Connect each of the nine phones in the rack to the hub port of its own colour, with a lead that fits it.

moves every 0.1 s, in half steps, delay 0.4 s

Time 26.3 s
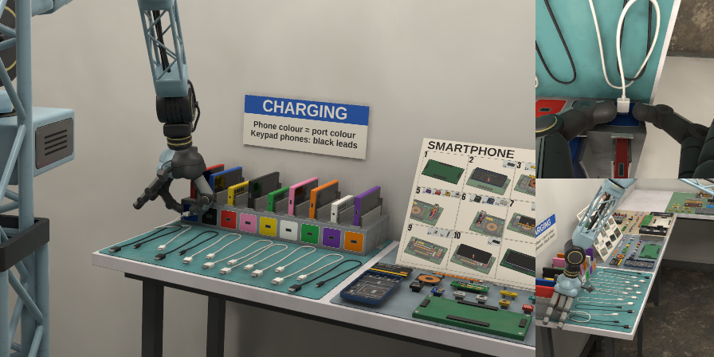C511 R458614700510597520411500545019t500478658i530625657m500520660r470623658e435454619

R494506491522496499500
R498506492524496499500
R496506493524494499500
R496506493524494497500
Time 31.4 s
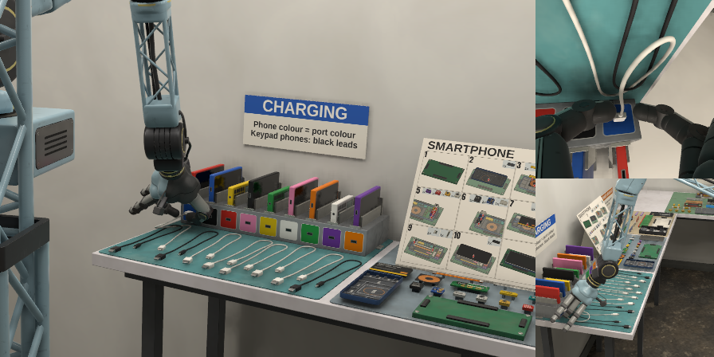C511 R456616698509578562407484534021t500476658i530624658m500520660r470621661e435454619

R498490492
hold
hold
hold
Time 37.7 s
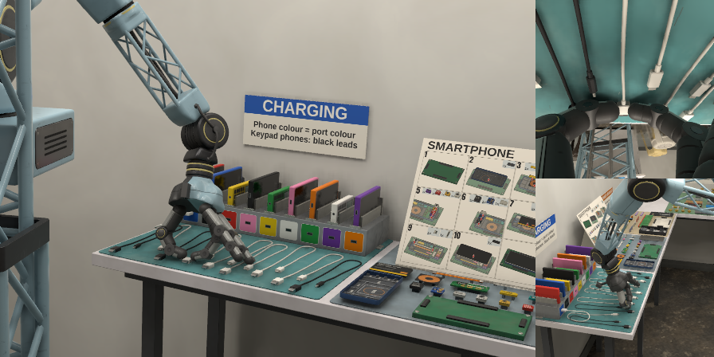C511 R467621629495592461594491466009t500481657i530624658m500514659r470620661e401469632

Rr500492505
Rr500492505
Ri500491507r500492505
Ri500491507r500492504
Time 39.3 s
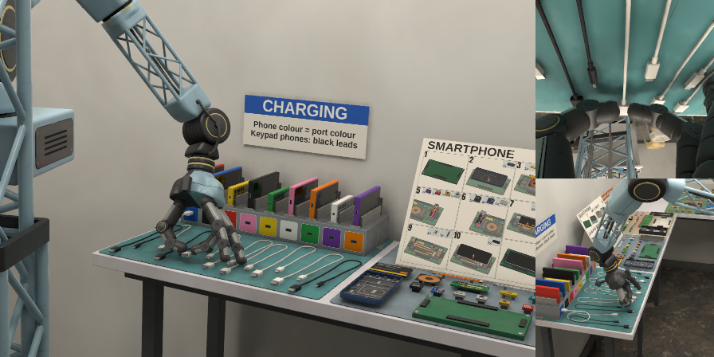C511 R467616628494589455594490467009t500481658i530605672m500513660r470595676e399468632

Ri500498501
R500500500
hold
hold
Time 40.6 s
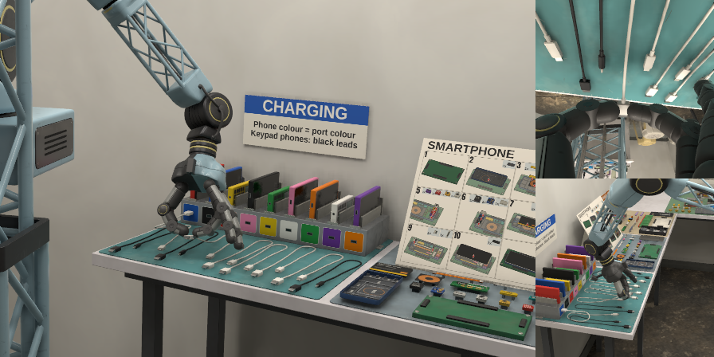C511 R468607632494590457598498482008t500482658i530597675m500513660r470598675e402459628

R507492531522434518500t500521485m500469477r500499500e541460473
R505494532520432516500
R505498532519432514500
R507500531521432512500
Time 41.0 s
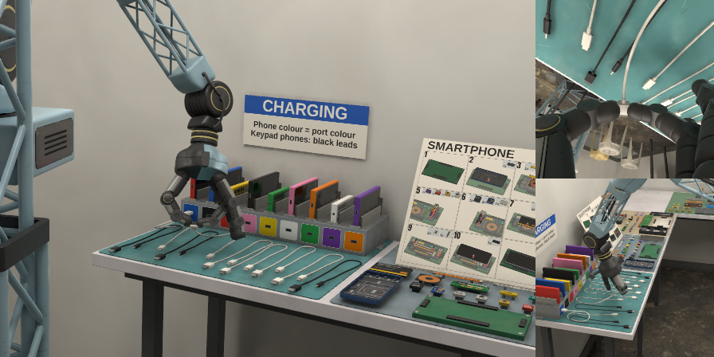C511 R469604639496595468594514530008t500482659i530595676m500513660r470596676e412449622

R507500531520432508500
R507500533520430506500
R507504531517430505500
R507506531517430503500
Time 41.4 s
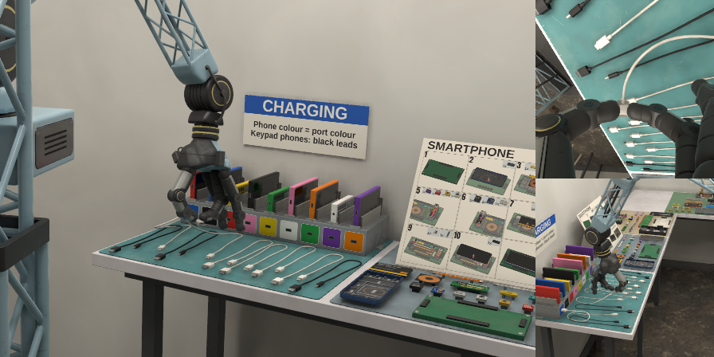C511 R471604647498598481565516574008t500482659i530595676m500513660r470594676e422442616

R507506531518430500500
R507506533518430498500
R507508533518432496500
R507510535517432494500
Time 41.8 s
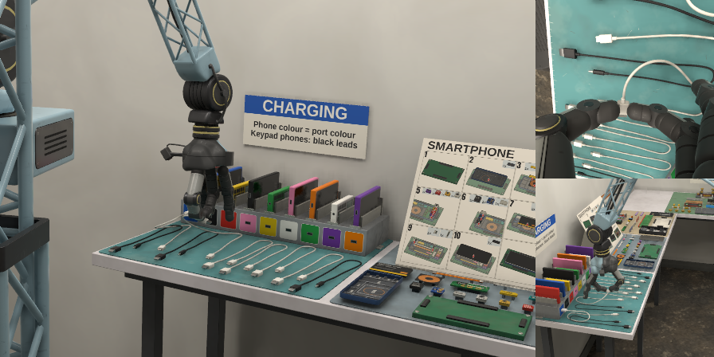C511 R472605654501600493517506598008t500482659i530595676m500513660r470595676e433438611

R509512535516432490500
R509514535516432488500
R508516537516432486500
R512516538515434485500
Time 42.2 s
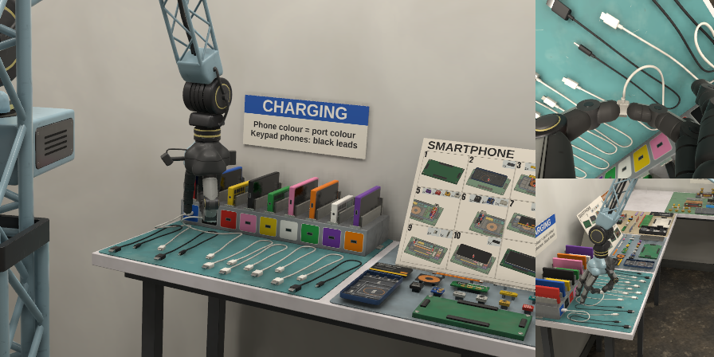C511 R474606662503600507465495594008t500482659i530595676m500513660r470595676e444438606

R513516540513436483500
R513518544511446485500
R516518546510460488500t500523485m500468477
R517516539507480492500
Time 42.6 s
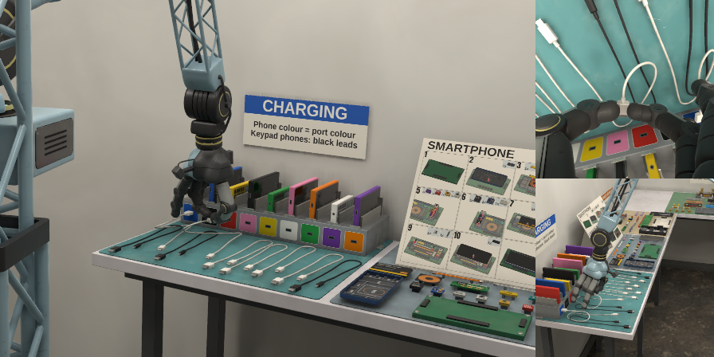C511 R476609670505598520423492563008t500482659i530595676m500513660r470595676e454442603

R513512532
R508506519t500522485i500499501m500469478r500499501
Rt500519487i500497501m500473482r500499501
Rt500520486i500498501m500471480
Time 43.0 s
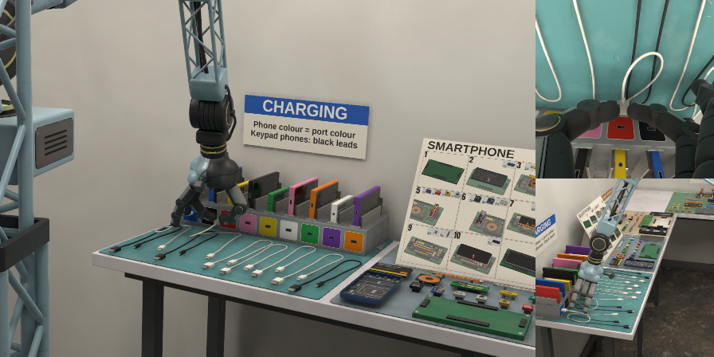C511 R479613679506596528405497532008t500482659i530595676m500513660r470595676e458447604

Rt500522485i500499500m500468477r500499501
Rt500523483i500509496m500467475r500508496
Ri500519489r500519489
Ri500519489r500519489
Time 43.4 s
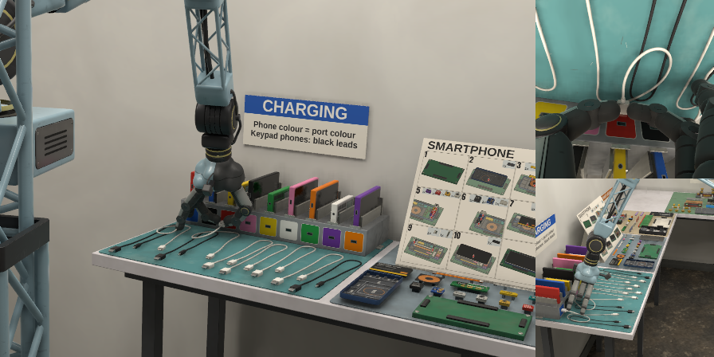C511 R481614682506595529404497528008t500482660i530594677m500513661r470595676e461450604

Ri500518488r500519489
Ri500515489r500518488
R498502500i500512490r500517486
Ri500508493
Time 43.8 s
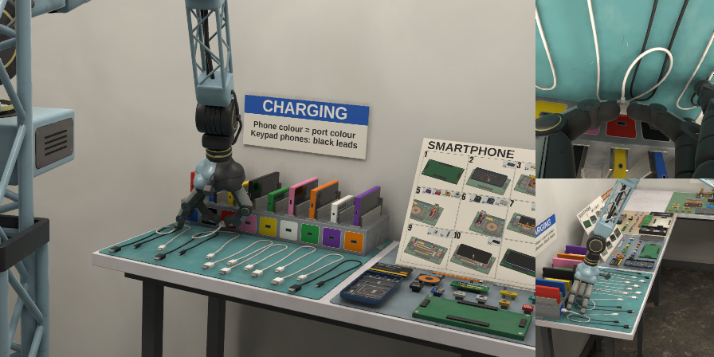C511 R481614682506595529404497528007t500482660i530605671m500513661r470598675e461451604

Rr500508494
hold
hold
hold
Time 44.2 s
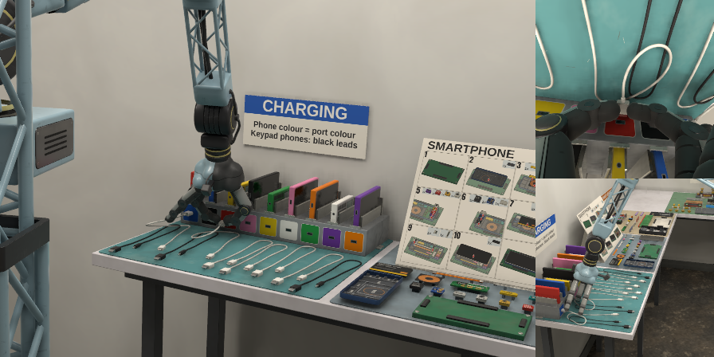C511 R481615683507595530405497530007t500482660i530623658m500513661r470622659e460451605

R500498502497500496500
R501498506492500493500
R502496512490500492500
R505496513490502490500
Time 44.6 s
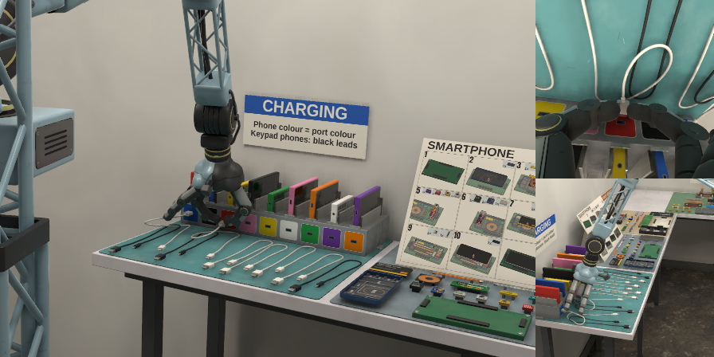C511 R481615683507595529405497530007t500482660i530625656m500513661r470627655e459450605

R504496511490502490500
R500496508492500491500
R501498506
R503502504
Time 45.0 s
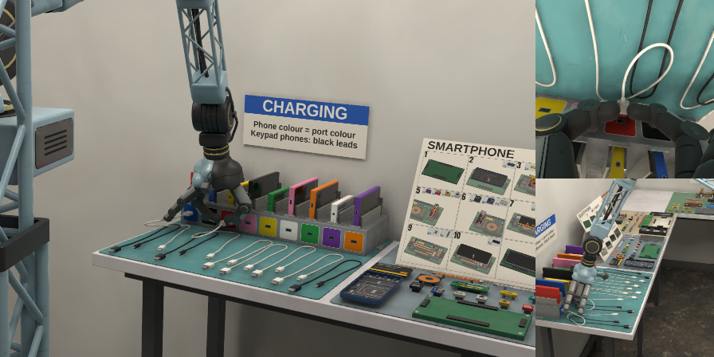C511 R481614685511596524405503530007t500482660i530626656m500513661r470626655e451451610

R503502504
R501502504
R501502504
R501500504
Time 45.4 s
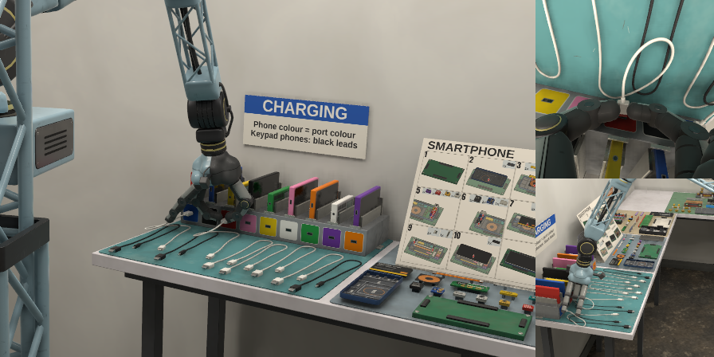C511 R482613686515597520405509530007t500482660i530626656m500513661r470626655e447451613

R501500504498500500500
R501500506
hold
R503500505
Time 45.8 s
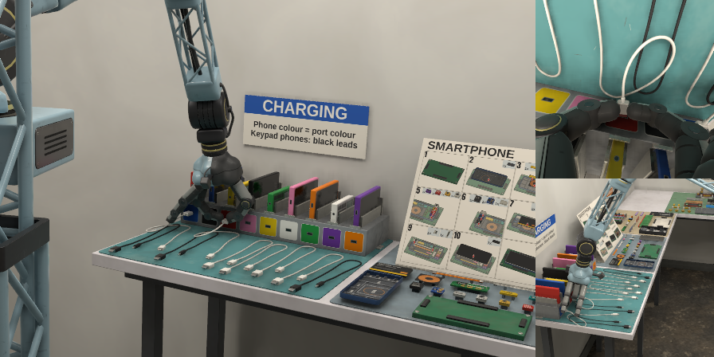C511 R482614687516597520405509530007t500482660i530626656m500513661r470626655e447452613

hold
hold
R503500505498500500500
R501500506498500498500e486504509
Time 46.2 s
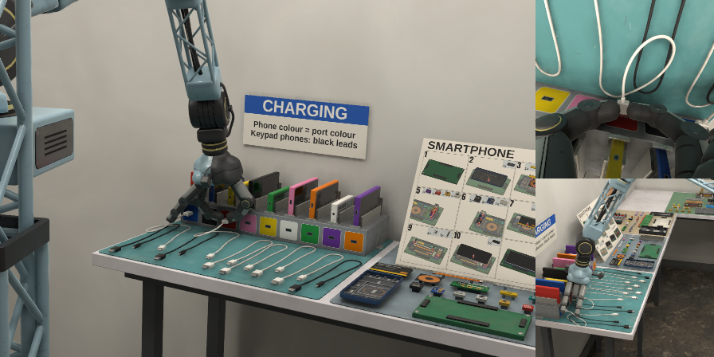C511 R482614687515597519405509530007t500482660i530626656m500513661r470626655e447452613

R501500506497500496500
R501500506497500495500
hold
hold
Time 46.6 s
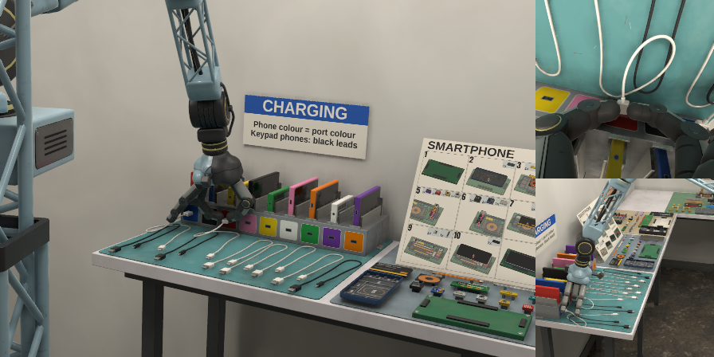C511 R482614687515597518405509530007t500482660i530626656m500513661r470626655e446452614

hold
hold
hold
R503500505496502501500
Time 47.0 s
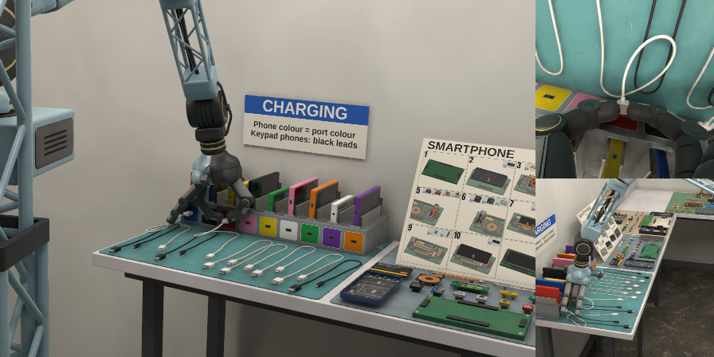C511 R482613687518597516405512529007t500482660i530626656m500513661r470626655e443452615

R502500508495502503500
R502498508495502503500
R501498506495502503500
R503500505496502501500
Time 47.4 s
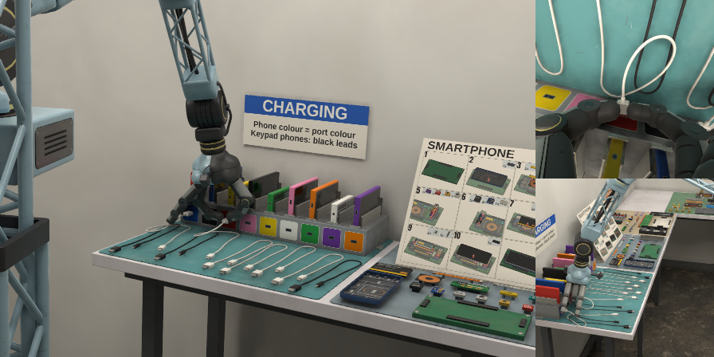C511 R482613687518597516405512529007t500482660i530626656m500513661r470626655e443453615

R503500505500502500500
R503500504502502500500
R503502504504502499500r500499501
R503502504504502497500r500498502
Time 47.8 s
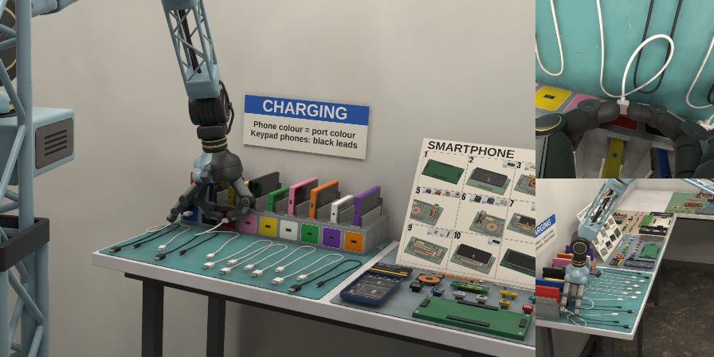C511 R482613687516598511405512530007t500482660i530626656m500513661r470626655e444454616

R503500504504502497500r500497503
Rr500496504
R503500505502502500500r500498502
Rr500502498
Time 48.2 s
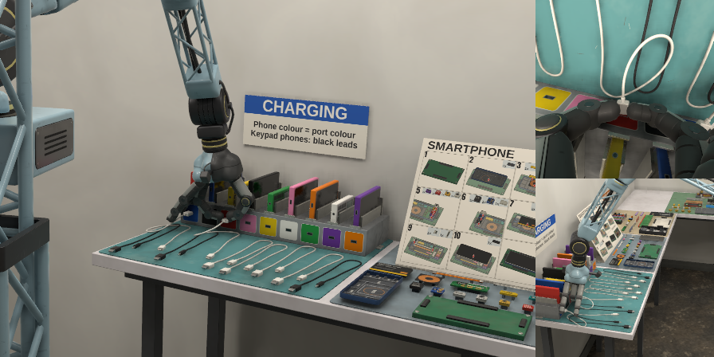C511 R482613687516598513406512531007t500482660i530626656m500513661r470626655e443453616

hold
hold
R503500504t500501497i500499501m500503499r500498501
Rt500497498m500507499
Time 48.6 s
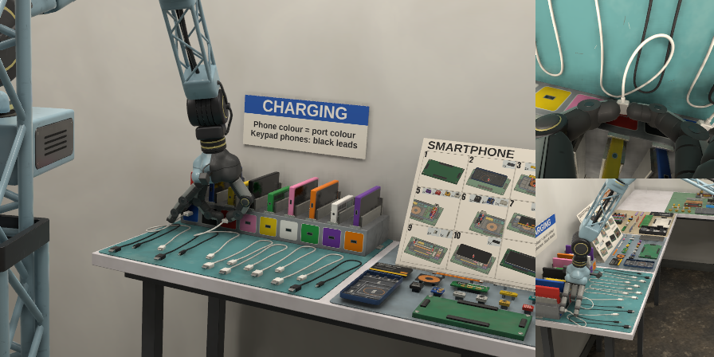C511 R482613687517597514406512532007t500482660i530626656m500513661r470626656e443453616

Rt500495498m500510499r500498502
Rt500495498r500496503
Rt500497499m500503500
Rt500499500m500499500r500500499
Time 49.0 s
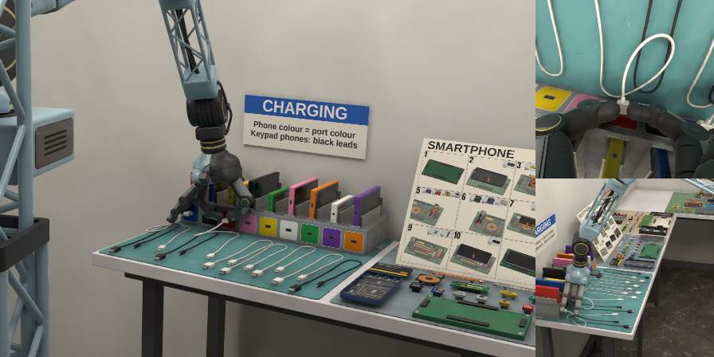C511 R482613687517597514406512531008t500482659i530625656m500513660r470625656e443453616

Rt500500501r500501498
hold
R500498500r500502498
Rr500504497
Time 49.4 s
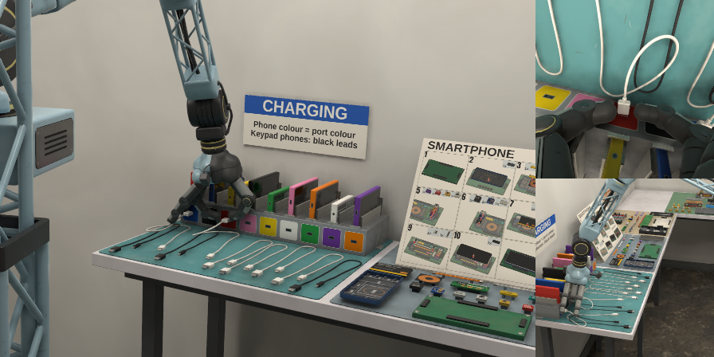C511 R482613688517597514406512531021t500478657i530625656m500521660r470624658e443453616

R500500498
R497500495r500502499
R494502491504502501500r500498502
R494504489511500502500r500496504
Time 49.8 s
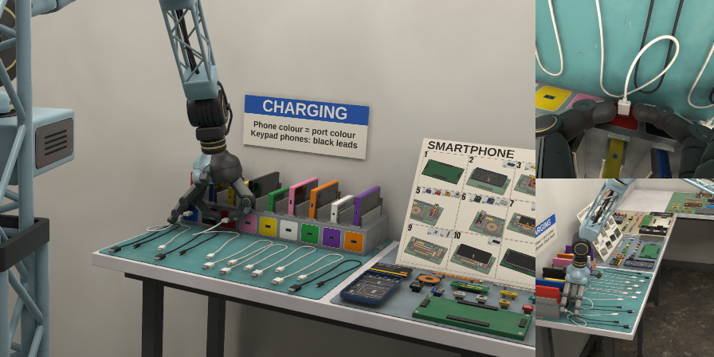C511 R482613687518597514406512531019t500477658i530625656m500520659r470626655e443453616

R496504491517500503500
R496504493521502504500
R497504495524502505500
R499504494524500505500
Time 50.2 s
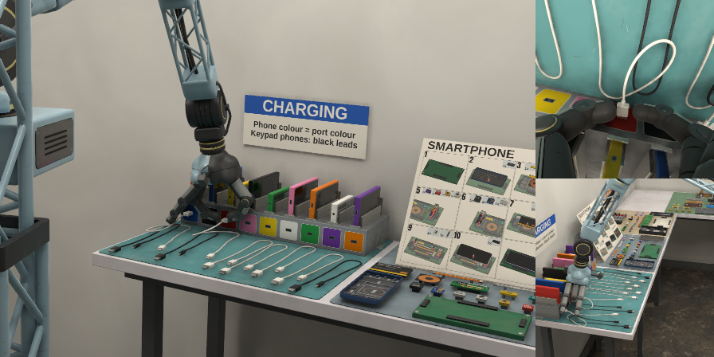C511 R481614686517597518406511532019t500477658i530625656m500520659r470626655e443452615

R499504494524500505500
R497504495524500505500
R499506496524500505500
R499506496524500505500
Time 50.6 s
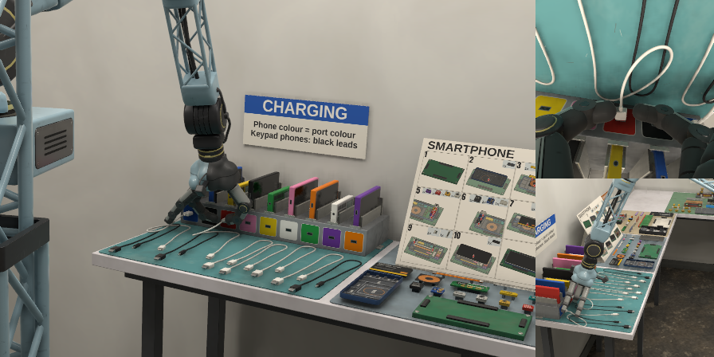C511 R481615685515593533406502534019t500477658i530625656m500520659r470625657e449450611

R499506496524502505500
R497506496524500505500
R497508495519500504500
R497508496515500503500
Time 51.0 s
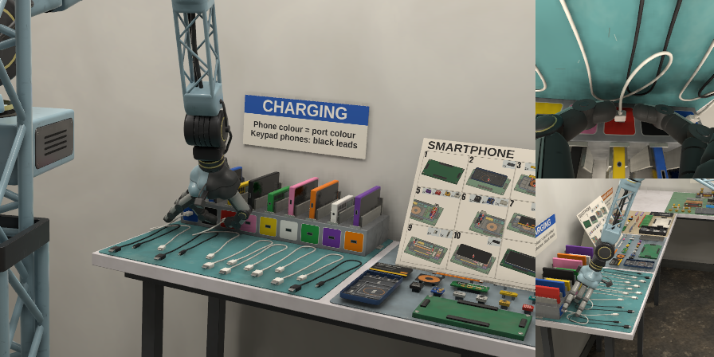C511 R480616685512587548406493534019t500477658i530625656m500520659r470625657e457451606

R498504498511500502500
R498502500
hold
hold
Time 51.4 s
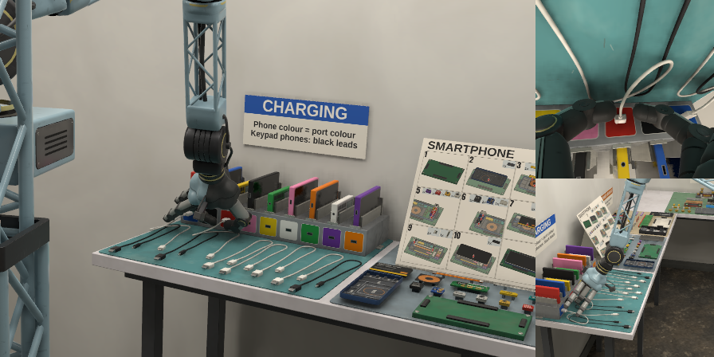C511 R480617684510580559407486534019t500477658i530625656m500520659r470625657e464453604

R502498500t500504500m500497501
R506494499t500505500m500496501
Rt500505500m500495500
R502496502t500504500m500495500
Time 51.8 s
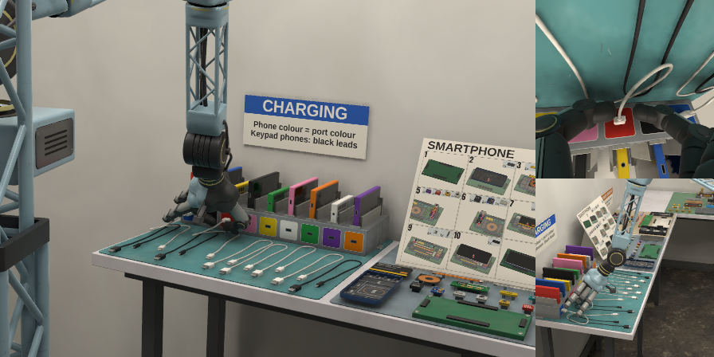C511 R479617684509578562407485533019t500477658i530625656m500520659r470625657e466455603

Rt500504500m500495500
Rm500495500
Rt500504500m500495500
Rt500504500m500495500
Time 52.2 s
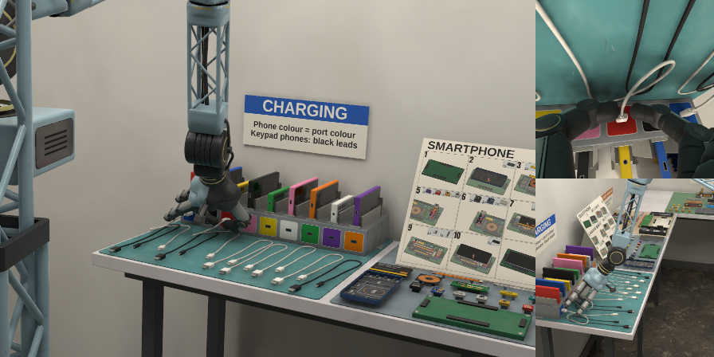C511 R480616684509578562407485533009t500482658i530625656m500515660r470625657e467455602

Rt500505500m500495500
Rt500500499m500494499
Rt500503498i500498502m500494497r500498502
Rt500507496i500495505m500490494r500493506
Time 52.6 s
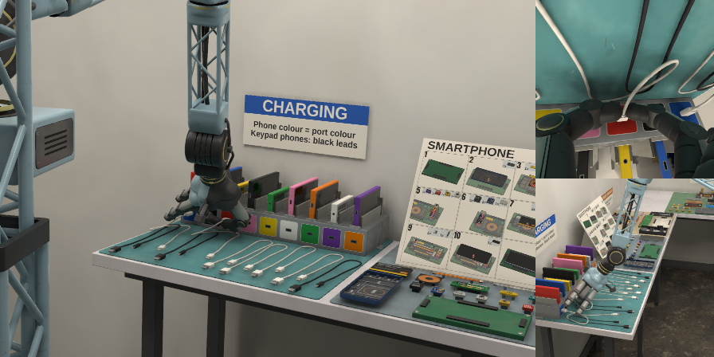C511 R480616684509578562407485533001t500486659i530625656m500510660r470625657e467454602

R498500502t500510494i500493506m500487491
R496500503i500492506r500492506
R497502507i500492506m500487492r500492506
R498502509i500492506r500492506
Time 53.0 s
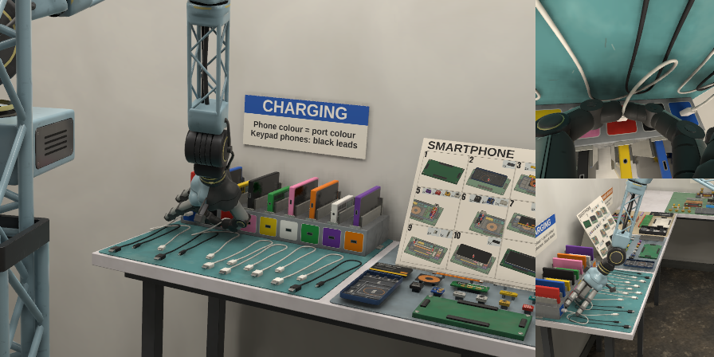C511 R480616684509578562407485533000t500486659i530624657m500508661r470624658e467454602

R499502513t500509495i500492505m500485491r500492505
R503500516t500510495i500492505m500484491r500492505
R506498519i500492505m500484491r500492505
R507498521i500492505r500492505
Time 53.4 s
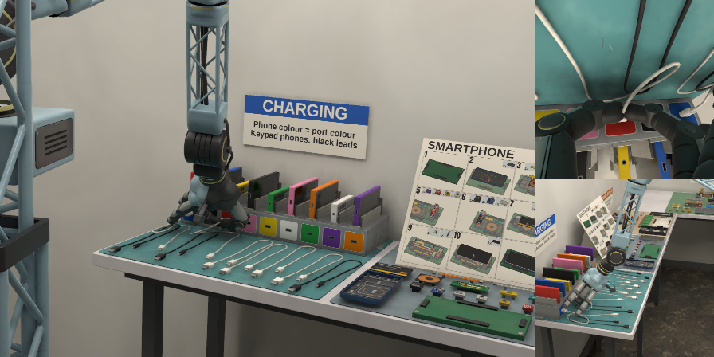C511 R480617685509578562407485533000t500488657i530614666m500507659r470613667e466455603

R507500521i500492505r500493504
R505498522i500493504r500496502
hold
Rr500497501
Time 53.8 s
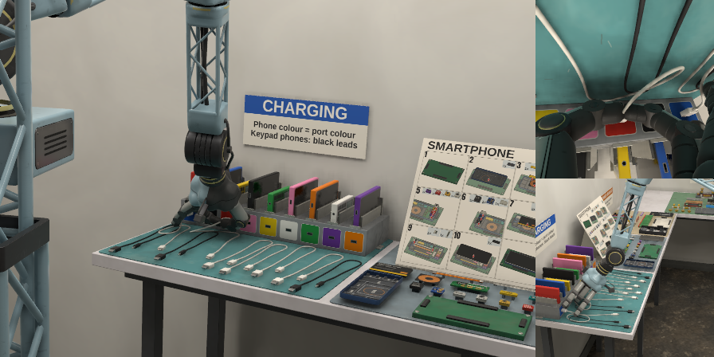C511 R480617686510578562407485534000t500488656i530604672m500507659r470603673e466455603

R505496522500498500500
Rr500496502
Rr500495502
hold
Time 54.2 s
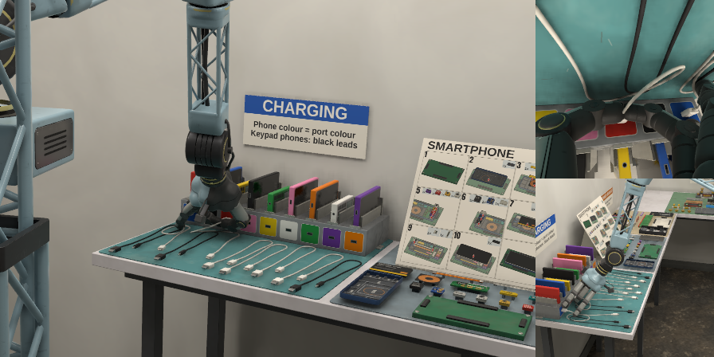C511 R480617686509578562407485534000t500488656i530599675m500506658r470600674e466456603

R505496522
hold
R505496522500500500500
hold
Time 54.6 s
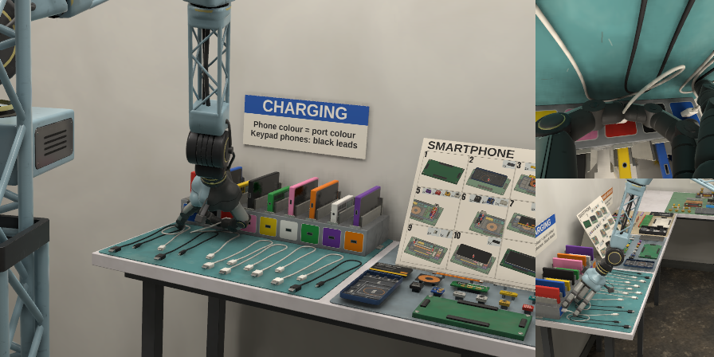C511 R480617686509578562407484533000t500488656i530599675m500506658r470598675e467456603

hold
hold
hold
hold
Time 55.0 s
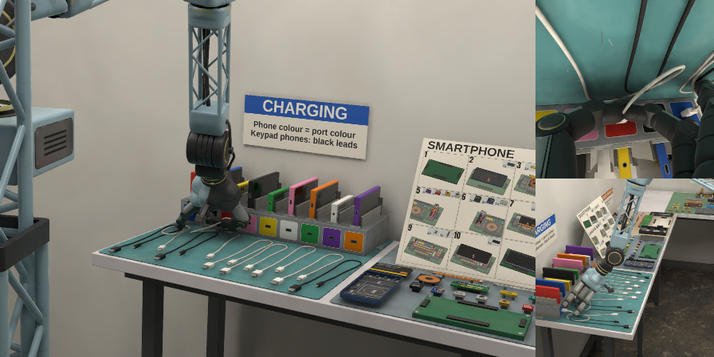C511 R480617686509578562407484533000t500489656i530599675m500506658r470598675e467456603

hold
R504496518t500508496i500500499m500487492r500499500
R501496514t500501499i500510494m500496497r500506497
R500496510t500493501i500520487m500508500r500518489
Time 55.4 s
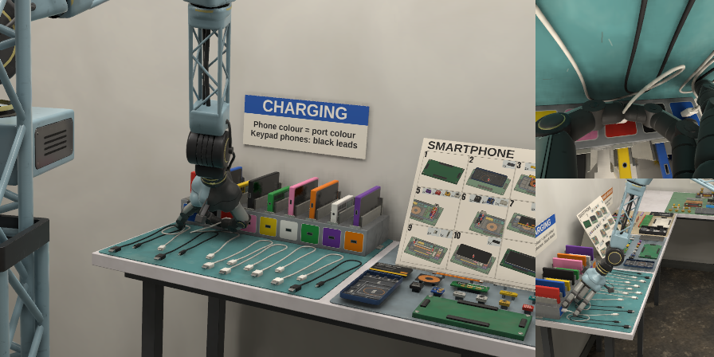C511 R480617686509578562407484533000t500489656i530599675m500506658r470597675e467456603

R497496507t500490502i500523485m500513502r500524485
R499498504t500490502i500517487m500514502r500519487
R498498500t500491502m500508501r500512491
R499496496
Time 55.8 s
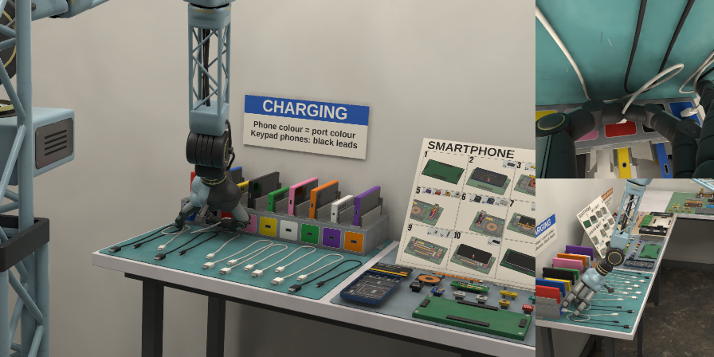C511 R480617686509578562407484533000t500487656i530608670m500508658r470604672e467456603

R498492490t500498501
R497486484t500501500
R496480480t500502500m500499500
R498478482
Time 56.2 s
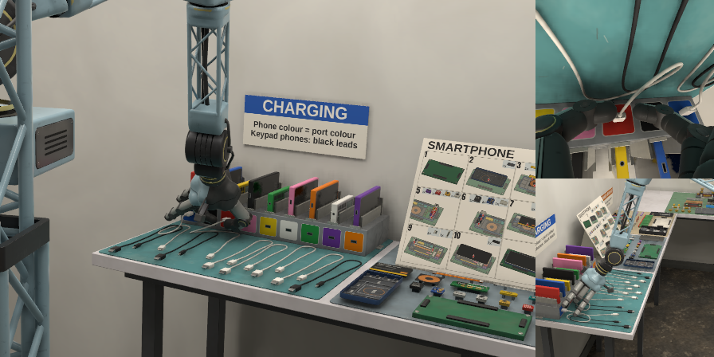C511 R480617687509578562407484533020t500477658i530624658m500520660r470623658e466455603

R499482484
R498490490t500501500
hold
hold
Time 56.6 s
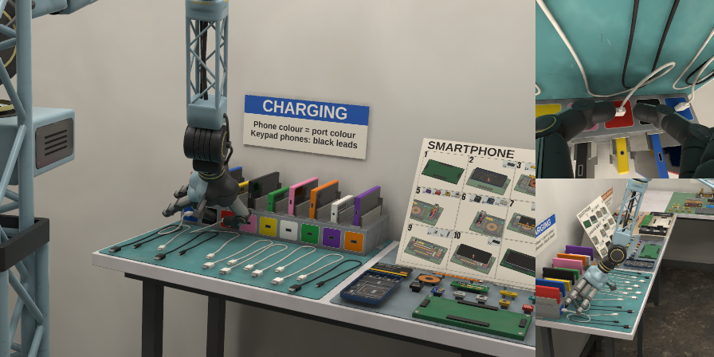C511 R479613683509578562407484533019t500477658i530625657m500520660r470625657e466451601

hold
R497492486
R494486473500502502500e506482482
R492482461498510509500e511474473
R492482455492522518500e513470467
